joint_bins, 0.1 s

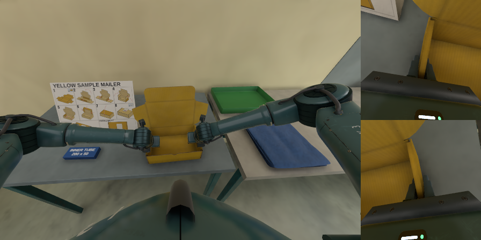R joints 90 22 -125 99 -132 53 -85, 511 -85 25, 50 3 -87, 10 -100 2, 14. L joints 76 37 -108 108 -141 71 -89, 483 159 23, 48 11 -87, 10 -99 -7, 13. Torso joints 410. Base. Head 0 43. Camera 107 0 544, 74 0 -68, 0 -100 0

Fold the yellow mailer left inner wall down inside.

128 128 128 128 128 128 128 33 128 127 128 128 128 128 128 23 128 128 128 128 128 128
